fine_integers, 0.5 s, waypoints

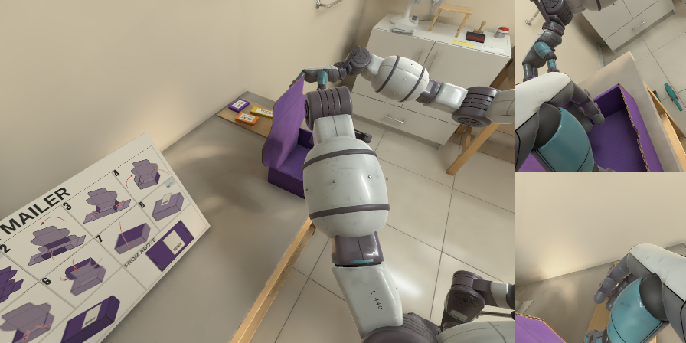R 906 -180 932, -7 88 -47, 100 7 0, 39, tips 21 28 153, 30 88 155, 6 88 155. L 747 29 912, 13 1 -99, -24 97 -2, 68, tips 21 -14 153, 30 -102 154, 6 -102 154. Base. Camera 581 588 1416, 38 -56 -74, -82 -58 2
90556,-17998,93237,-14905,-16061,-8950,3894,2100,2844,15301,3014,8787,15456,572,8769,15473,74746,2884,91171,-3631,29838,-52,6795,2100,-1387,15275,3014,-10205,15447,608,-10237,15393,0,0,0

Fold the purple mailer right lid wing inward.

92173,-17252,92897,-14095,-15053,-9787,3910,2117,2871,15378,3010,8751,15453,576,8731,15468,74751,2918,91171,-3630,29840,-67,6805,2115,-1355,15274,3010,-10228,15448,611,-10257,15395,-1,-2,-1
